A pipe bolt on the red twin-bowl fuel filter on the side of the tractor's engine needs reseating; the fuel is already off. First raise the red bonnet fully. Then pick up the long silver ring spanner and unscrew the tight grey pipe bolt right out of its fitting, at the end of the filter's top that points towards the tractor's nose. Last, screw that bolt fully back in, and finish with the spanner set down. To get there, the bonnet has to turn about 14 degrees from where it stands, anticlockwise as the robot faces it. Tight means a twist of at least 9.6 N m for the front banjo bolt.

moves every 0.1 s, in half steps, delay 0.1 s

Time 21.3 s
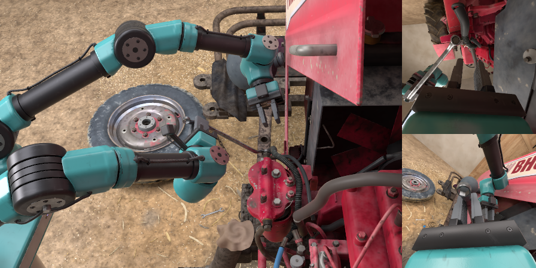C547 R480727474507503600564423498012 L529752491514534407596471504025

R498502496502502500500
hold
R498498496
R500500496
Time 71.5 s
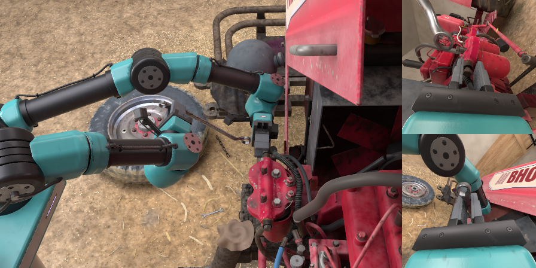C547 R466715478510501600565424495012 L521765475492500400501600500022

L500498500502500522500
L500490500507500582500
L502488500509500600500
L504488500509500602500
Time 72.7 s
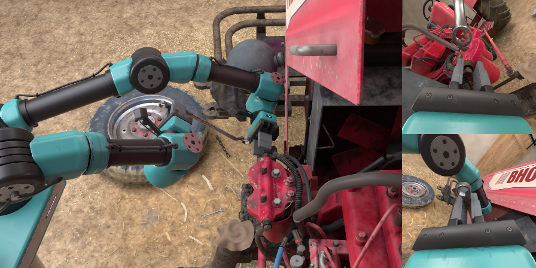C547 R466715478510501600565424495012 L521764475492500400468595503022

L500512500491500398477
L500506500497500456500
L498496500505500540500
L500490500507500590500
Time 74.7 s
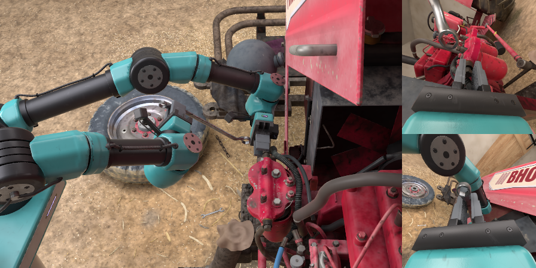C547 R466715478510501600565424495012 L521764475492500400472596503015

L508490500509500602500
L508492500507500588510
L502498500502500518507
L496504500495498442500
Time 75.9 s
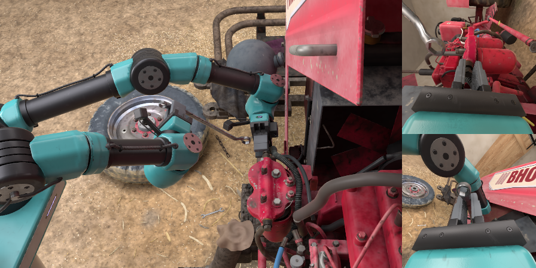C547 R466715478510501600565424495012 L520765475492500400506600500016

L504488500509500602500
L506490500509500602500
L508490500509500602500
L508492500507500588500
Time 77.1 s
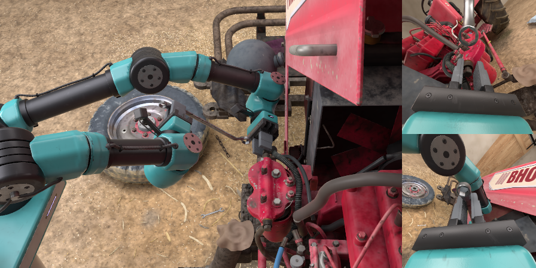C547 R466715478510501600565424495012 L521764475492500400456590503022

L498512500492500396500
L500510500493500414477
L500502500498500488500
L500494500505500564500
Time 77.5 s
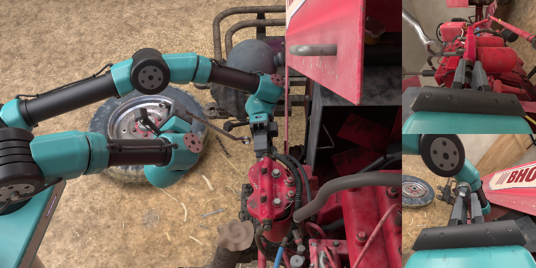C547 R466715478510501600565424495012 L521766475492500400519598498016

L502490500509500598500
L504488500510500604500
L506490500509500602500
L508490500509500602500
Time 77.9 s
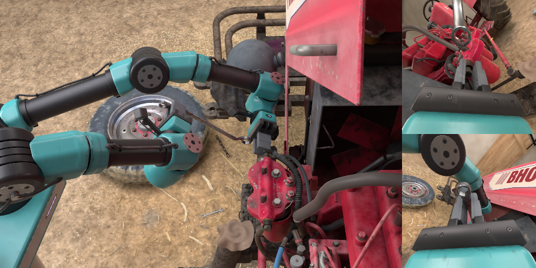C547 R466715478510501600565424495012 L521764475492500400451587504015

L506494500507500576510
L500500500500500500507
L496504500493500434500
L494508500491500404500
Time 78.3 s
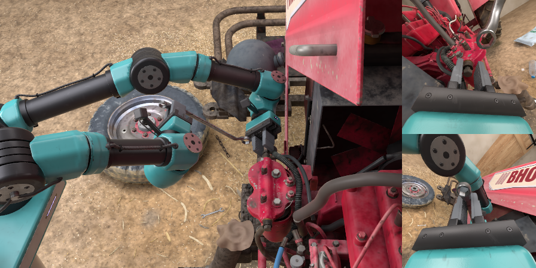C547 R466715478510501600565424495012 L521763475492500400430571506022

L494510500491500398500
L496512500491500398500
L500514500490500396500
L500510500495500426477
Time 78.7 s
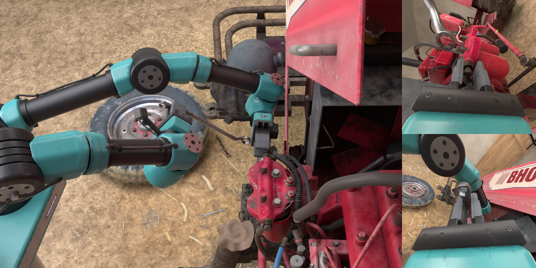C547 R466715478510501600565424495012 L521765475492500400497600500022

L500498500502500506500
L500490500507500574500
L502488500509500600500
L504488500510500604500
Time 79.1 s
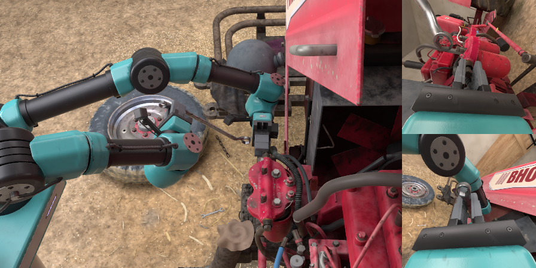C547 R466715478510501600565424495012 L521765475491500400483599502015

L506490500509500602500
L508490500509500600500
L506494500505500564510
L500500500498500484507
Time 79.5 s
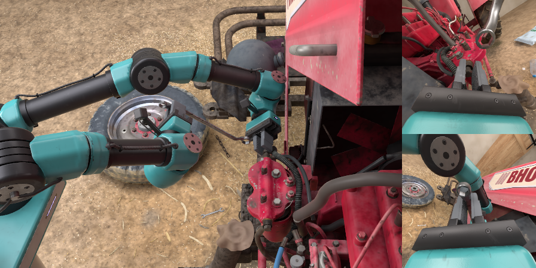C547 R466715478510501600565424495012 L522763475491500400421562507015

L494506500493498424500
L492510500491498402500
L494512502491500398500
L498512500492500396500
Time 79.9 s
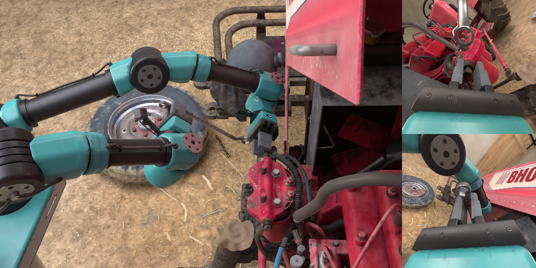C547 R466715478510501600565424495012 L521764475492500400464593502022

L500512500492500396500
L500506500495500440477
L500498502502500524500
L500490500507500582500
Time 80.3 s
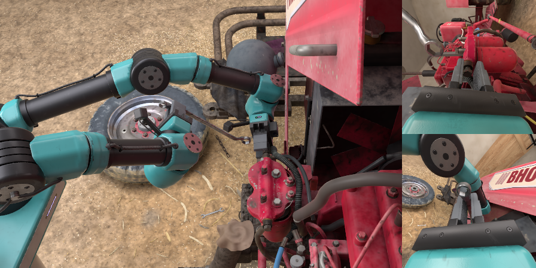C547 R466715478510501600565424495012 L521766475492500400515599499018

L502488500509500600500
L504488500510500604500
L506490500509500602500
L508490500507500600510
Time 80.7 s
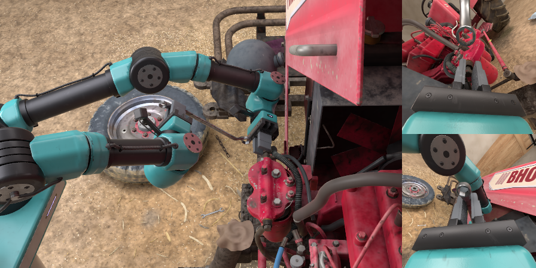C547 R466715478510501600565424495012 L521763476492500400444583505015

L504496500503500548507
L498502500498500470500
L494508500493500418500
L494510500491500400500
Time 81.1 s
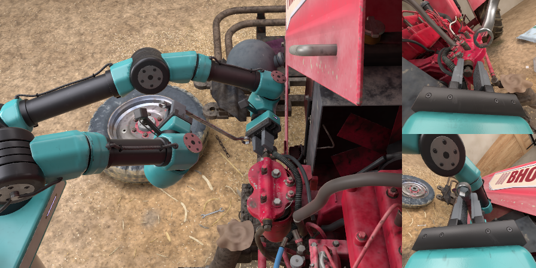C547 R466715478510501600565424495012 L521763475492500400435575506022

L494512500491500398500
L496512500490500396500
L500512500491500398477
L502506500497500456500
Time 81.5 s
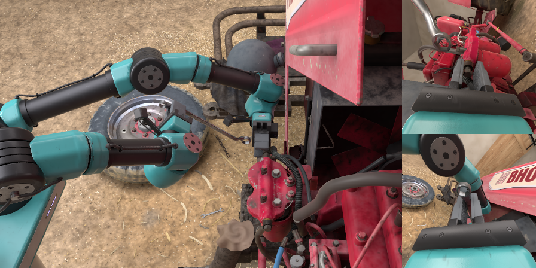C547 R466715478510501600565424495012 L520766476492500400505600499022

L500496500505500540500
L500490500509500590500
L502488500509500602500
L504488500509500602500
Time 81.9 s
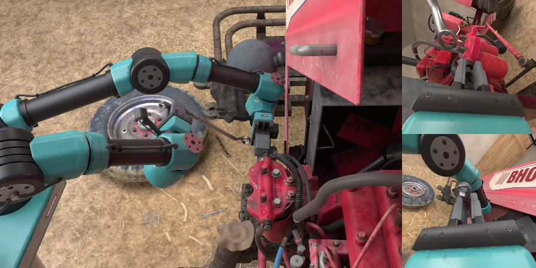C547 R466715478510501600565424495012 L521764476492500400476597502015

L506490500509500602500
L508492500507500594510
L504496500502500534507
L496502500495500456500
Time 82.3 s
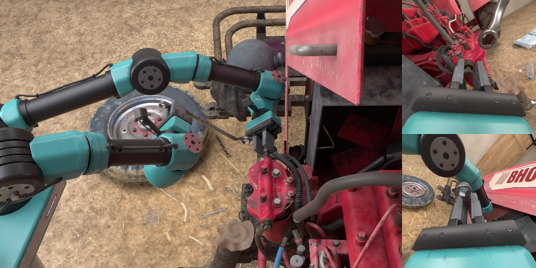C547 R466715478510501600565424495012 L522763476491500400420559507024

L492508500493500412500
L494512502491500400500
L496512500491500398500
L498512500490500396500
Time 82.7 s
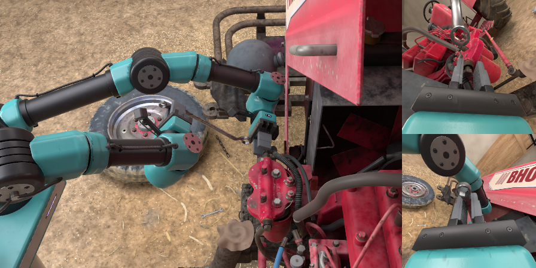C547 R466715478510501600565424495012 L521764476491500400471596502022

L500510500491500404477
L500504500498500472500
L500494500505500552500
L500490500509500594500
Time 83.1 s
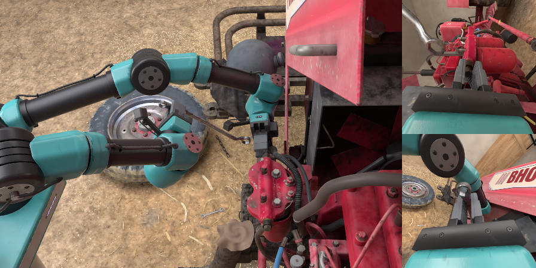C547 R466715478510501600565424495012 L521766476492500400510600499016

L502488500510500604500
L504488500510500604500
L508490500509500602500
L508492500507500588510
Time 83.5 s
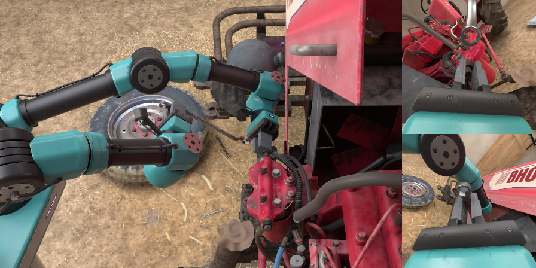C547 R466715478510501600565424495012 L521763476491500400438578505015

L502498500502500516507
L494504500495500440500
L492508500491500406500
L496510500491500400500
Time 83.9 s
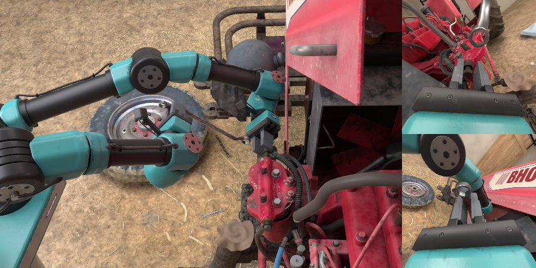C547 R466715478510501600565424495012 L521763476491500400441580505022

L500512500491500398500
L502512500491500406477
L502508500495500442500
L500502500498500478500
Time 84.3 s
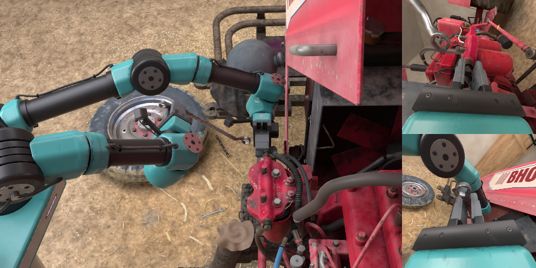C547 R466715478510501600565424495012 L521766476492500400507600499016

L500500500500500496500
L500500500500500504500
L500498500502500522500
L500496500505500540500
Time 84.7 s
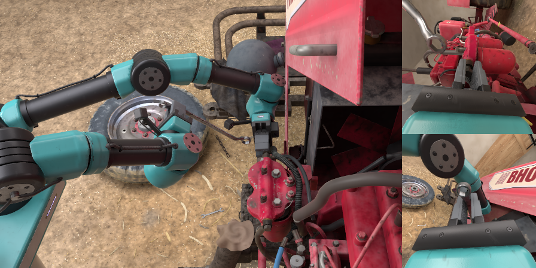C547 R466715478510501600565424495012 L521766476491500400508600499015

L500494500505500548500
L500496500505500544500
L500498500502500526500
L502498500500500510500
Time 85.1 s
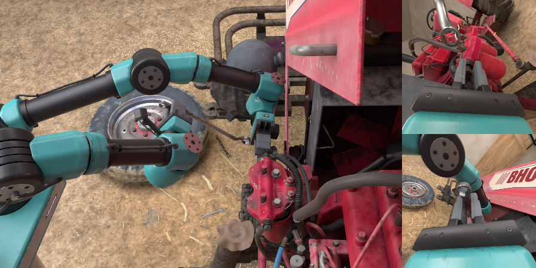C547 R466715478510501600565424495012 L521765476491500400476597502015

hold
L500500500
hold
L500500504
L500500508
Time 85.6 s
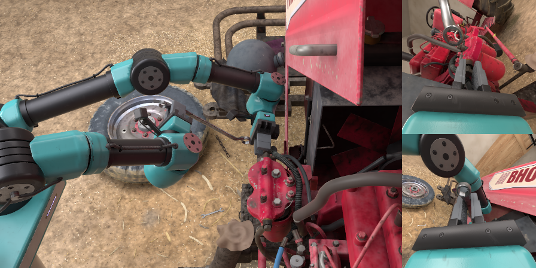C547 R466715478510501600565424495012 L521765476491500400474597502015

L500500508
hold
hold
hold
L500500508
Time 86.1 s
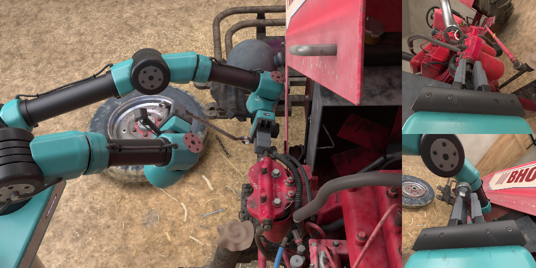C547 R466715478510501600565424495012 L521765477491500400474597502015

L502500516
L502500518
L502500516
L500500514
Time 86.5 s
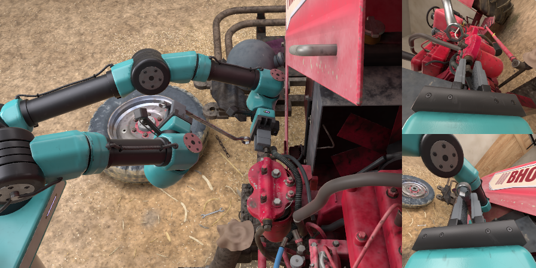C547 R466715478510501600565424495012 L522765480492500400474597502015

L500500510
hold
L500500502
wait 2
L500500494
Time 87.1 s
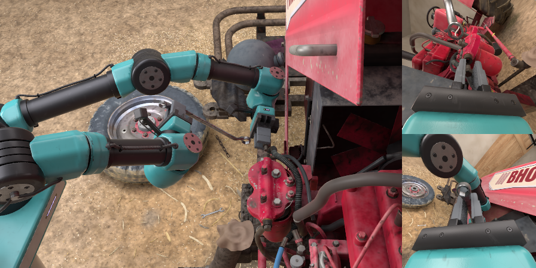C547 R466715478510501600565424495012 L522765482491500400474597502015

L500500490
L500498486
L500498486
L498500486
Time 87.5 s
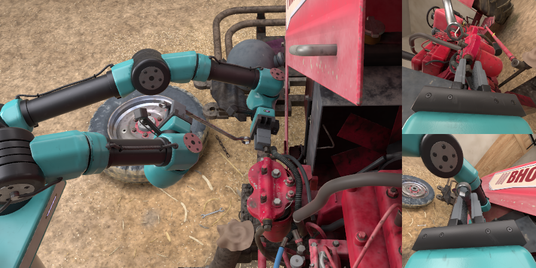C547 R466715478510501600565424495012 L522765480492500400474597502015

L498502490
hold
hold
hold
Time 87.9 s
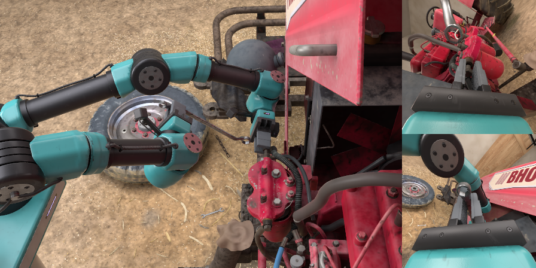C547 R466715478510501600565424495012 L521765478491500400474597502015

L500500498
L500500494
L500500492
L500500490
L500498490
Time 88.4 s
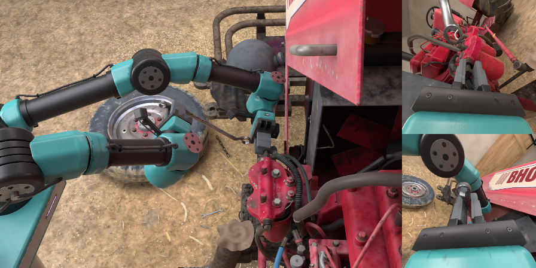C547 R466715478510501600565424495012 L521765477492500400474597502015

L500500492
L500500494
L500500492
hold
L500500500
hold
